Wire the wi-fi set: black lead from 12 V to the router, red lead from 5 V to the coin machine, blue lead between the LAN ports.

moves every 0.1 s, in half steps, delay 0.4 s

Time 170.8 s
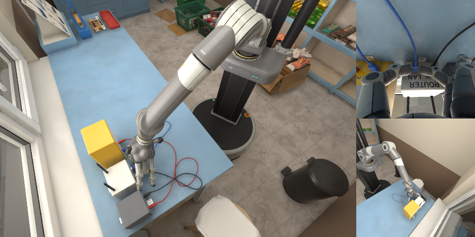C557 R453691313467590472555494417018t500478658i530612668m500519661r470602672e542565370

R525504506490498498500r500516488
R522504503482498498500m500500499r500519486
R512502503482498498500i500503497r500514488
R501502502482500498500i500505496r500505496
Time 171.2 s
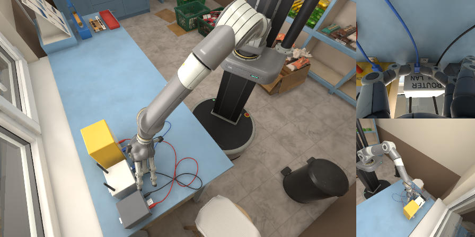C557 R454691315467590472553494416018t500478658i530619662m500519661r470606671e542564371

R500504500482502498500
R500504502482502498500
R500502502482502498500i500505496
R500500502484502498500
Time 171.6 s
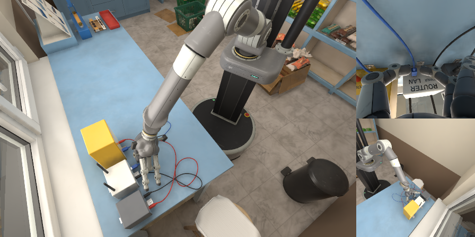C557 R458692315468586461553482417018t500478658i530618662m500519660r470625657e532559383

R500500500486500499500e423534601
R500500500484502498500r500500499
R496498499480504497500
R496500499476504497500r500501499
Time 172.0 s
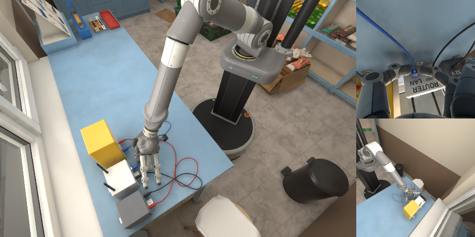C557 R457693315468581452551472419018t500478658i530623658m500519660r470624657e515561402

R500502498472506498500
R498502500468508497500
R498502501468508497500
R500504500472506498500e475630601
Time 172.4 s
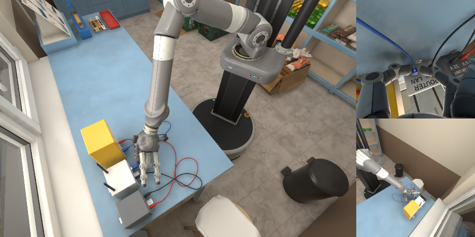C557 R457693315468575442548461422018t500478658i530625657m500519660r470624657e500573424

R500504498478506499500
hold
hold
R504502499
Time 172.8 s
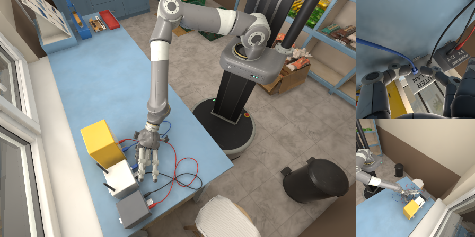C557 R457692315466562430543444429018t500478658i530625657m500519660r470625657e491597446

hold
hold
R501504502e500514508
R501506504t500505500m500496501e500520510
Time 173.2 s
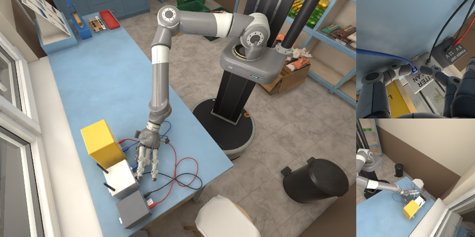C557 R457693314464559427542440431018t500478658i530625657m500519660r470625657e491604451

R500504502
R500502500498498500500t500505500m500495500
Rt500504500m500495500
Rt500499500m500498499
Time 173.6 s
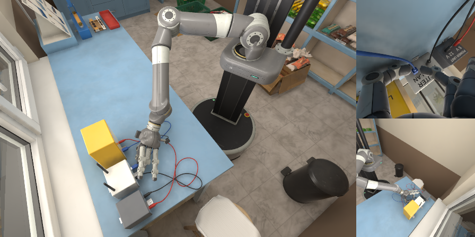C557 R457693315464559427541440432017t500479658i530625657m500519660r470625657e491607452

Rt500503498i500497503m500492496r500496503
Rt500508495i500493506m500486492r500493506
Rt500500499i500500499m500499500r500501500
R499500498t500503499i500499500m500496499r500499501
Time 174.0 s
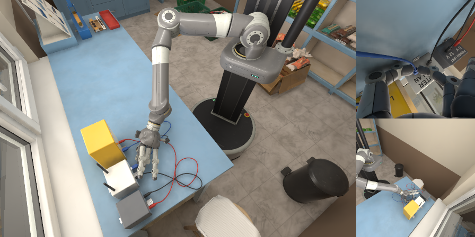C557 R457693315465558426542439432007t500483658i530625657m500513660r470625657e491608453

R495500497t500500502i500505496m500504503r500504496e500506500
R493500496m500504502e500508500
R493498496m500505503e500508500
R495494495t500501501e498508501
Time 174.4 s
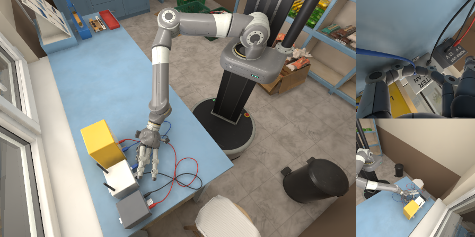C557 R457693315465558426542439432002t500484657i530621659m500510658r470622659e491608453

R496494493t500500501m500502501r500501500e498508501
R493496494e500504500
Re500502500
Rt500499502
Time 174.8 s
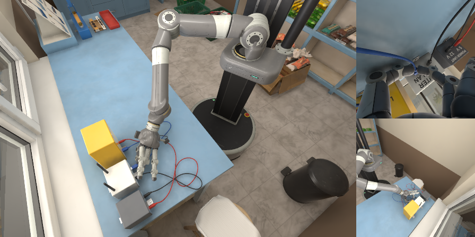C557 R456693314465558426542439432005t500486657i530624657m500514661r470624657e491610453

Rm500499500
hold
R493498494
R489498493
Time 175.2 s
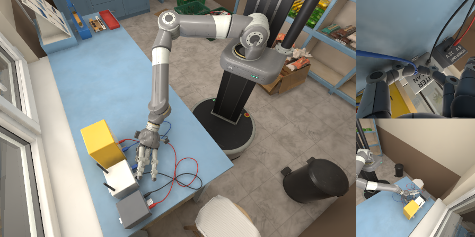C557 R456693314465558426542439432005t500486657i530624658m500514661r470625657e491611454

R486498491m500499499
R484498490
R484500490t500498503
R484498490
R480496489m500499500
R478496487t500497503
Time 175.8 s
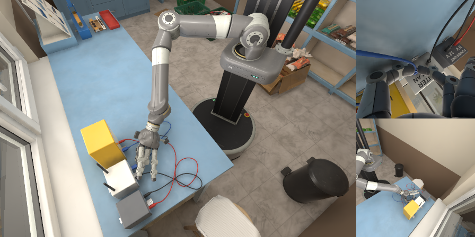C557 R455693314465558426542439432004t500486657i530624658m500513660r470625657e491610453

R498502500500500500500t500500501i500499500m500497499r500499501
R498500500t500502499i500496503m500494497r500495504
Rt500504498i500492506m500492496r500491508
Rt500504498i500493506
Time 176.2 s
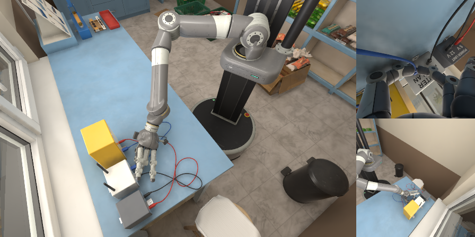C557 R455693313466558427541439432004t500486657i530624658m500513660r470625657e491610452

Ri500495504r500492506
Ri500497502r500492506
R496498499t500503499i500497502m500495497r500492506
R498496500t500502500m500497499r500492505
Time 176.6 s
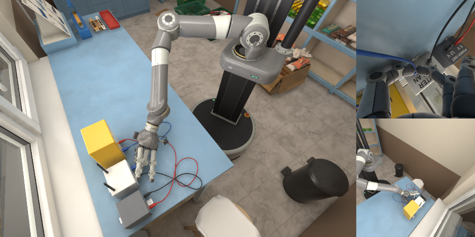C557 R455693313465558427541439432002t500486656i530614666m500511659r470619662e491611453

Rt500501500m500498499r500497502
R500498502i500501499m500499500r500503498
Rt500500501i500504497r500503497
Ri500505496m500499500r500505496
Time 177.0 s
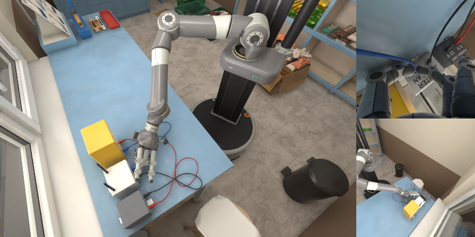C557 R455693313466558427541439432001t500486656i530609669m500511659r470610669e491610453

Rr500506495
Ri500503497m500499500r500506496
Ri500504497r500505496
Ri500505496r500504497
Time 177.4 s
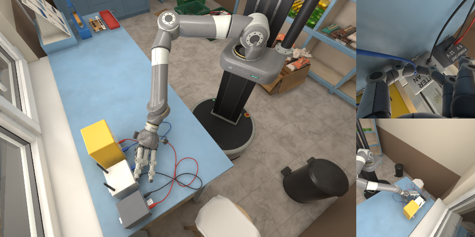C557 R455693313466558426541439432002t500486657i530611668m500511660r470609669e491610453

Rt500499500i500505497m500501500r500504497
Rt500497500i500505496m500503500r500505496
Rt500495500i500506495m500506500r500506495
Rt500495500
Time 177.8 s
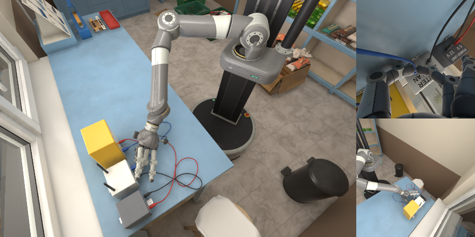C557 R455693314465558426541439432003t500486658i530616664m500512660r470616664e491610453

Rt500495501i500504497m500504500r500504497
Rt500495501
hold
Rt500499500
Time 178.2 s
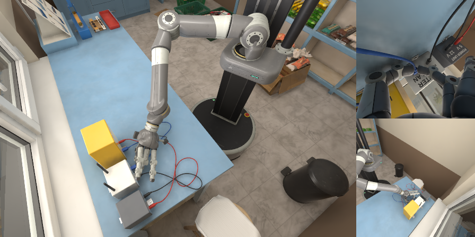C557 R455693314465558426541439432009t500483657i530622659m500515660r470622659e491610453

hold
Rt500501500
Ri500502498
hold
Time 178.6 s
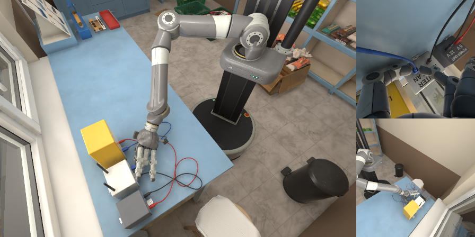C557 R455693314466558427541439432016t500479658i530623658m500518660r470624658e491610453

Rt500499500m500502500
R508492510t500497500m500504500
R519482525
R532464540m500502500
R544448549
R552438551
R555432546
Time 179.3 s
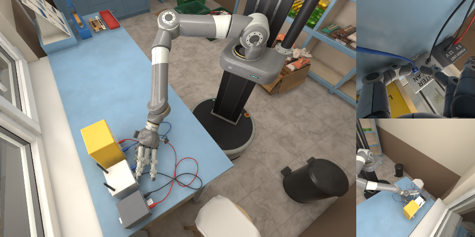C557 R457691316465558427541439432020t500477658i530623659m500521660r470624658e491609456

R548438534
R540450524502500500500
R529464515
R521474509
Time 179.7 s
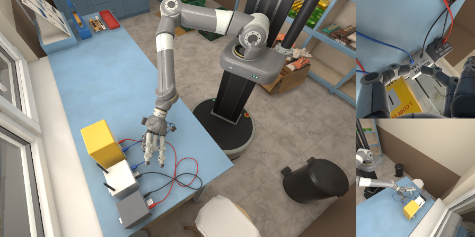C557 R468678327465558426541439432022t500477658i530623659m500521660r470624658e495599469

R509486504
R501496502
R500500500
hold
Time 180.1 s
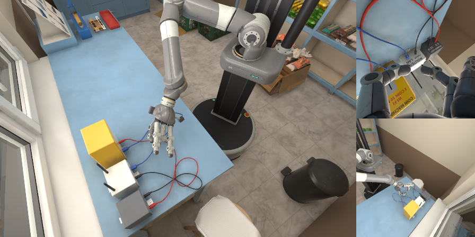C557 R474669331465559427541440432022t500477658i530623659m500521660r470624658e497591473

hold
hold
hold
hold
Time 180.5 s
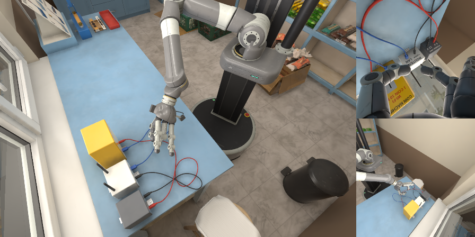C557 R475669331465559427541440432022t500477658i530623659m500521660r470624658e497591473

hold
hold
hold
hold
